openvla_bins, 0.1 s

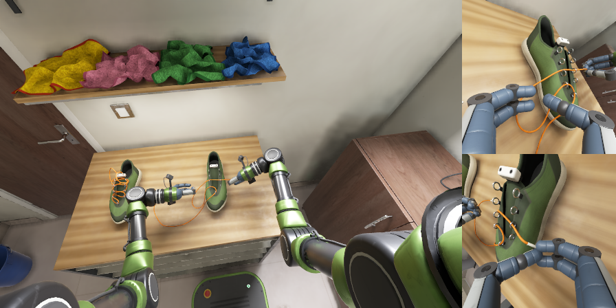R 10 133 917, -54 44 72, 72 -22 66, 0, tips 0 -4 127, 12 5 130, -12 3 129. L -179 157 899, 61 -9 79, 79 1 -61, 10, tips 0 14 130, 12 -13 131, -12 -13 130. Base. Camera 1785, 0 -60 -80

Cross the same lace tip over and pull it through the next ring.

128 128 128 128 128 128 1 128 128 128 128 128 128 128 128 128 133 126 130 116 134 134 20 128 128 128 128 128 128 128 128 128 128 128 128
